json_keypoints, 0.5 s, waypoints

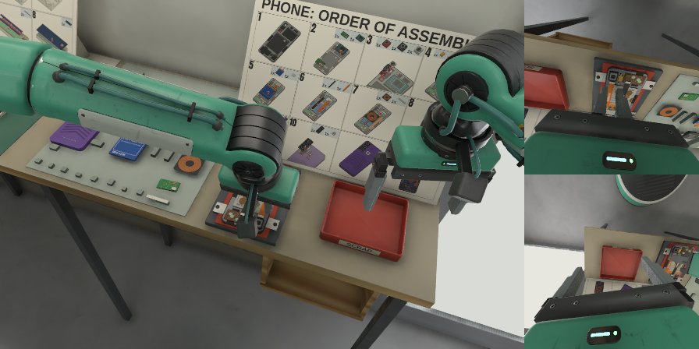R 420 -398 165, 0 0 -100, 0 100 0, 110. L 490 -194 47, 24 -8 -97, 30 95 0, 16. Camera 97 -178 594, 64 -2 -77, 2 -100 5
{"right": {"points": [420.1, -398.1, 285.2, 419.8, -463.0, 165.1, 419.8, -333.0, 165.2]}, "left": {"points": [461.3, -184.5, 163.1, 495.7, -176.9, 47.0, 484.9, -211.0, 47.1]}}

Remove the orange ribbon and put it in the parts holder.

{"right": {"points": [419.7, -398.2, 285.1, 419.6, -463.1, 165.1, 419.6, -333.1, 165.1]}, "left": {"points": [462.5, -186.8, 148.1, 496.9, -179.3, 32.0, 486.1, -213.4, 32.2]}}
